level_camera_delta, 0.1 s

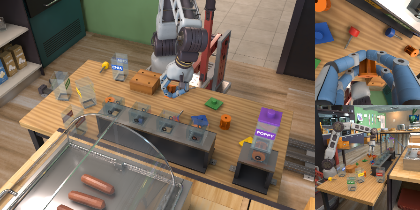R 42 723 916, -24 95 18, -97 -23 -7, 0, tips 18 -7 142, 18 4 141, -18 18 147, -18 -18 147. Base. Camera 865, -1 65 76, 100 1 0

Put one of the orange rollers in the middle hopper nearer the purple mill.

R502479481481507502500t500507496i500489494m500471485r500529485
